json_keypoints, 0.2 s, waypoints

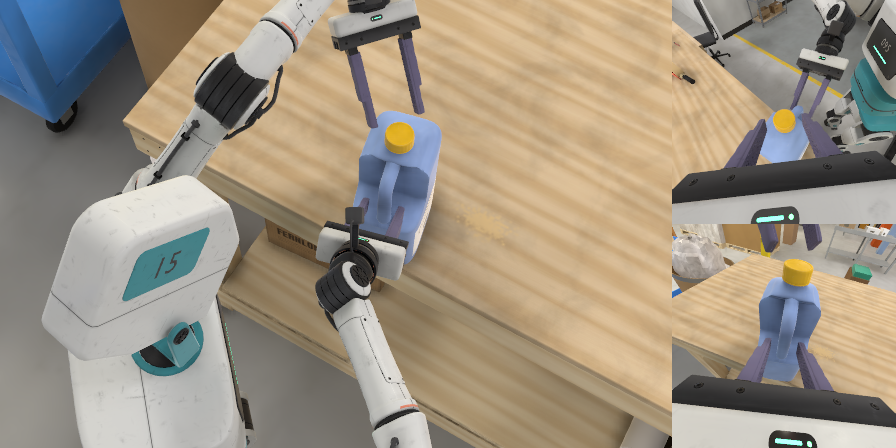R 432 189 199, 42 70 -58, 86 -51 1, 48. L 477 287 327, 7 -70 -71, -100 -9 0, 66. Camera 205 -504 1552, 10 45 -89, 97 -24 -1
{"right": {"points": [381.6, 105.0, 267.9, 403.0, 206.4, 198.5, 461.2, 171.7, 198.9]}, "left": {"points": [468.5, 371.5, 412.3, 433.8, 283.0, 327.3, 519.4, 291.2, 327.4]}}

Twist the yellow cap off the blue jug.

{"right": {"points": [393.1, 120.2, 253.7, 412.7, 222.1, 184.6, 471.6, 188.4, 184.8]}, "left": {"points": [477.7, 356.4, 397.3, 434.7, 271.6, 312.3, 520.7, 271.5, 312.4]}}
